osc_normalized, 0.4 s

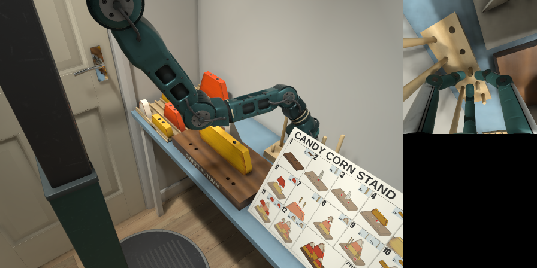R 554 -155 83, 7 0 -100, -70 71 -5, 22, tips 0 -19 152, 17 10 152, -17 10 152. Base. Camera -94 -629 780, 39 67 -63, 86 -51 -2

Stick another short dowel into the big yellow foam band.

[0.001, 0.000, -0.117, 0.000, 0.000, 0.000, 0.70, 0.000, 0.000, 0.000, 0.000, 0.000, 0.000, 0.000, 0.000, 0.000, 0.000, 0.000, 0.000]
